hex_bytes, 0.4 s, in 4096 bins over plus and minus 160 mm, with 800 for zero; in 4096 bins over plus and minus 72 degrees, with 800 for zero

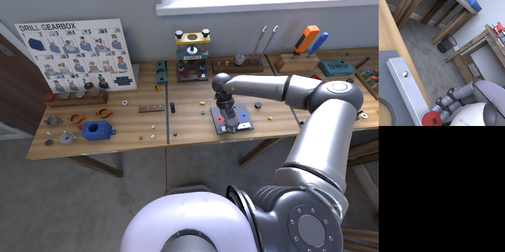R 169 569 287, 1 100 0, 45 0 -89, 16, tips 10 25 104, 20 53 106, 5 52 104, -9 36 47. Base. Head -6 63. Camera 611, 0 89 45, 100 0 0

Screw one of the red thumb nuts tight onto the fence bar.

8027FF8047FC802D86FDD800800800800800800800800800800800800800800800800800
